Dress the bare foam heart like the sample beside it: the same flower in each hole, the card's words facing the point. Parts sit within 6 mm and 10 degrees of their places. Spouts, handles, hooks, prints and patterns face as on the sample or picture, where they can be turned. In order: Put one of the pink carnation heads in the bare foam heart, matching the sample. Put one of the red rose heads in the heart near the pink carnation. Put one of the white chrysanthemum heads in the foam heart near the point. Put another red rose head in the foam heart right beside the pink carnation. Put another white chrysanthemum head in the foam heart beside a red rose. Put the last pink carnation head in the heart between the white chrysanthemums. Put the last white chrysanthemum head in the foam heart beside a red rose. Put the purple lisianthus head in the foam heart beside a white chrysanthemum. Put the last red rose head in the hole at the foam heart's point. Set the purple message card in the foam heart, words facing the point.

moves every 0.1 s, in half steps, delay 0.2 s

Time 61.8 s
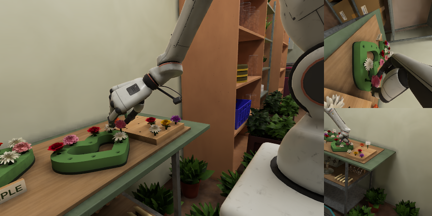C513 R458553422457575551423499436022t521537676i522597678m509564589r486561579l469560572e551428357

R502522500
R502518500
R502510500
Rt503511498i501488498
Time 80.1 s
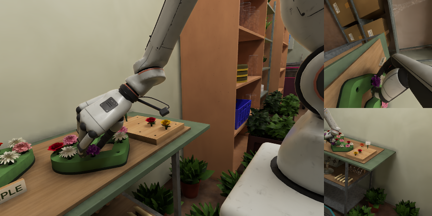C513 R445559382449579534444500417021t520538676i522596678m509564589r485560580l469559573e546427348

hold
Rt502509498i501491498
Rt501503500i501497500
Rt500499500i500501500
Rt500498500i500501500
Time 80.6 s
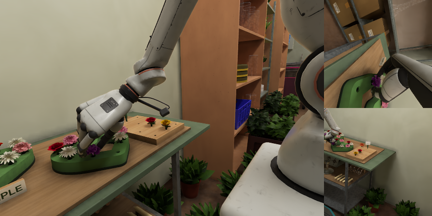C513 R445559382449579534444500417021t520538676i521596678m509564589r486561579l469559573e546427348

Rt500498500i500502500
Rt500498500i500502500
Rt501494500i500506500m500499502r500499502l500499502
Rt501493500i500507500m500499508l500500504
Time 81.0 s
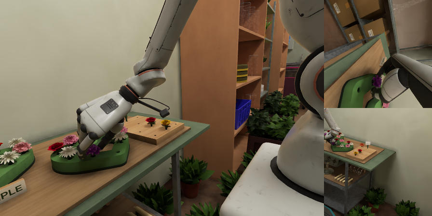C513 R445560382450580534444500417026t519535676i521599678m509564589r486561579l469559573e545428348

Rt501494500i500504500m500499508r500497508l501497507
Rt501497500m500500509r500498505l501499504
R502492500m500499508r500498509l502497505
R504464500m500499507r500499507l501498504
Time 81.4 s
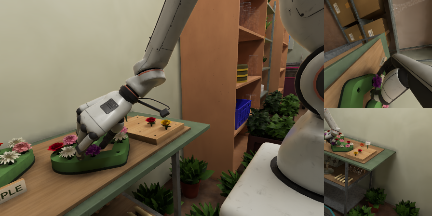C513 R445560382450580534444500417035t520528676i521605678m509563598r486558586l469557579e545428348

R506434506m500500503r500499506l501498504
R517422528500504500500m500500502l500500503
R531430553500506498500
R544454575500506498500
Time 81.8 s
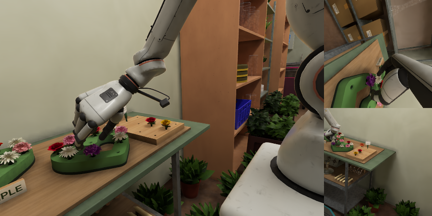C513 R446549384450579535443500418035t521528676i521605678m509562604r486557593l470555584e552424344

R552482587500508500500
R554502593500510500500
R554510593500510498500
R554512591500510498500
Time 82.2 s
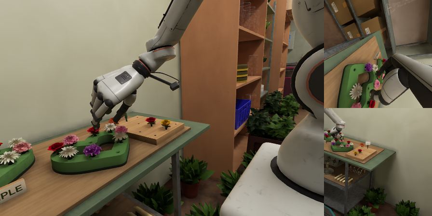C513 R457543402452579537439500421035t521528676i521605678m509562605r486557593l470555584e557424346

R554512591500510498500
R554512593500510498500
R556512593502510498500
R556512591502510498500
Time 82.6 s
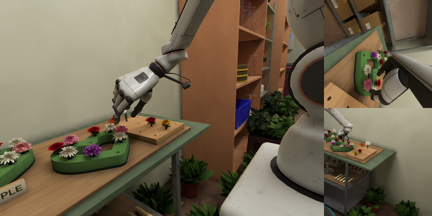C513 R469545422455580539434499425035t521528676i521605678m509562605r486557593l470555584e557426355

R554512591502510498500
R550512587500508498500
R548512581500506500500
R540514567502504500500
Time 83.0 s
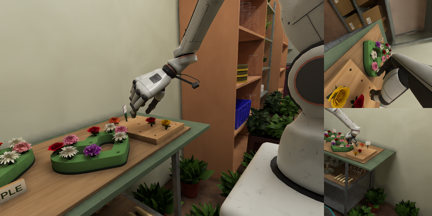C513 R480548443457580542430500429035t521528676i521605678m509562605r486557593l470555584e558431366

R529514547502504498500
R513508524
hold
R502498498
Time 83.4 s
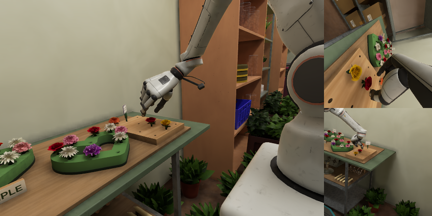C513 R487551454458580543428500431035t521528676i521605678m509562605r486557593l470555584e559435373

hold
hold
hold
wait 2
R500498496
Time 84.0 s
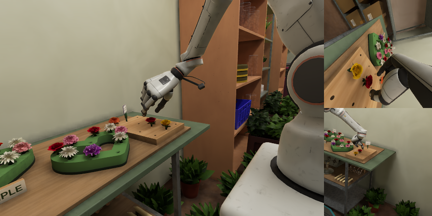C513 R487551454459580543428500431035t521528676i521605678m509562605r486557593l470555584e559435373

hold
R500498498
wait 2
R500516500
R500532500
R500538500
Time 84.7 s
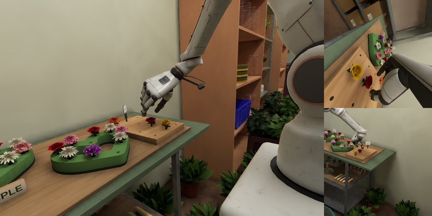C513 R487551454459580543428500431035t521528676i521605678m509562605r486557593l470555584e559435374

R500532498t500503500i500498500
R502524498
R502512498t501507499i501494499m500500497r500500498l501501498
Rt501500500i500499500m499500500r500500501l501500500
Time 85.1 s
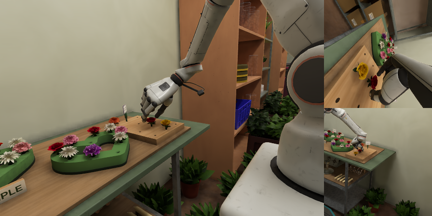C513 R487559454459580543428500431033t521529676i521604678m509562605r486557593l470555584e558438377

Rt500504500i500496500m500500499r500500499l500500499
Rt501508499i501491499m500500496r500501496l500501497
R500500498t500512498i501488498r500500496l501501496
R500494498m500500495r500500496l501501496
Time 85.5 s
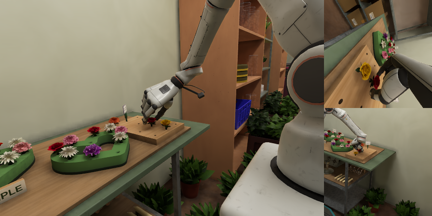C513 R487560454459580543428500431029t521531676i521602678m509562604r486557593l470555583e558438378

R500470496t501512498i501488498m500500496r500500496l501501497
R496444486m500500496r500501496l501501497
R487440456500498500500m500500496r500501496l500501497
R476454425m500500496r500501496l500501497
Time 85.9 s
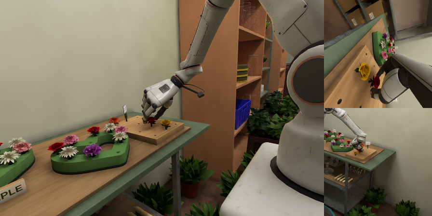C513 R487556454459580543428500431026t521534676i521599678m509562597r486557587l470557578e558436374

R468464409500496500500m500500496r499501496l500501497
R468468407500496500500t501511498i502489498m500501496r499501496l500501497
R470472409498494500500
R470472407498494500500i501489498m500502498r500502498
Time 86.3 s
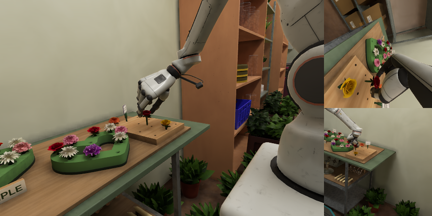C513 R481547438458580543429501430024t522535676i521598678m509562592r486559582l470559574e559428359

R470472409498494500500
R470470407498492500500
R470472407496492500500
R470472409496494500500
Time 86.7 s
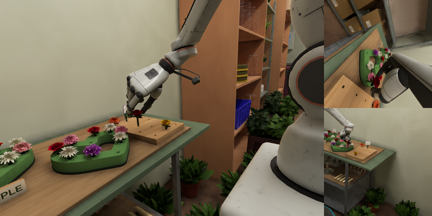C513 R474541418457581541432501427024t522535676i521597677m509564589r486560580l469559573e562423345

R470480407498494500500
R470492409498494500500t500512498r499501499
R474518421498494500500
R480542437
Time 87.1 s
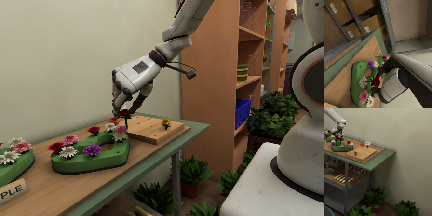C513 R467536397457581539435501424023t522536676i521597677m509564589r486560580l469559573e567421334

R489552464
R496548486498498502500
R502528498
R502510502498498500500
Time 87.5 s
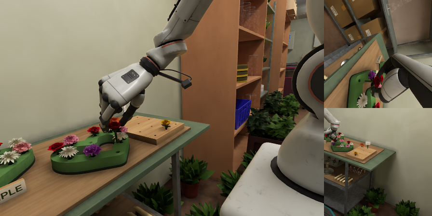C513 R463545386456582538436501423022t521537676i521597678m509564589r485561579l469559573e563421336

hold
hold
hold
hold
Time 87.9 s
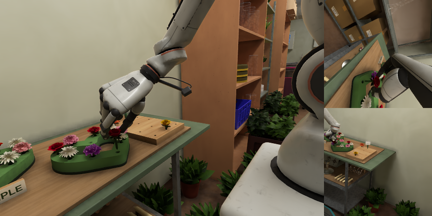C513 R463547386456582536437500422022t521537676i521597678m509564589r485561579l469559573e562421338

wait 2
R502500502
hold
R502498500
hold
R502500500500500502500
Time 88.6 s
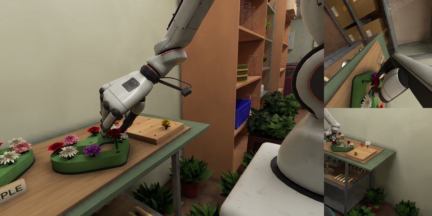C513 R463547386456582536437500422022t521537676i521597678m509564589r485561579l469559573e562421338

R504508502502500506500
R506514504504500508500
R506518502
R504520500
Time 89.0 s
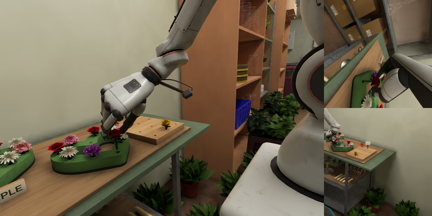C513 R463549386453580537437499422022t521537676i521597678m509564589r485561579l469559573e561422339

R502524500
R502526500
R502528500
R502528500
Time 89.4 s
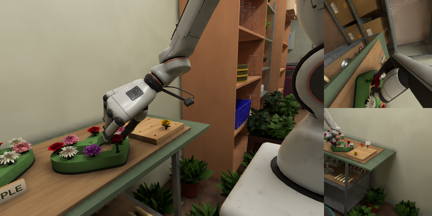C513 R463554386453580537437499422022t521537676i521597678m509564589r485561579l469559573e558423342

R502524500
R502518500
R502510500
Rt503509499i502489498
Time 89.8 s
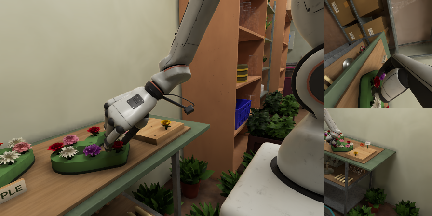C513 R463559387453580538437499422022t520538676i521597678m509564589r485561579l469559573e555424345

R502506500500500500500
hold
hold
Rt503507499i501492499
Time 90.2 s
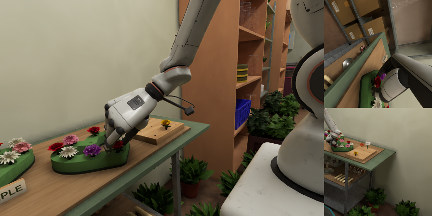C513 R463559387452579538437499422021t519538676i521597678m509564589r485561579l469559573e555424345

Rt501502500i500497500
Rt500499500i500501500
Rt500499500i500501500
Rt500498500i500502500
